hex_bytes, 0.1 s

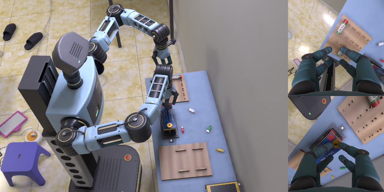R 5 1300 928, 6 100 -5, 61 0 79, 14, tips 19 -15 131, 19 15 131, -19 14 131, -19 -15 131. L -18 1260 1146, 0 100 -1, 62 -1 -79, 17, tips 19 17 131, 19 -17 131, -19 -17 130, -19 17 131. Base. Camera 1411, -7 80 60, 100 9 0

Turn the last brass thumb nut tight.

802806800800800800E0C800800800800800800800800800800800800800800800800800800D84800800800800800800800800800800800800800800800
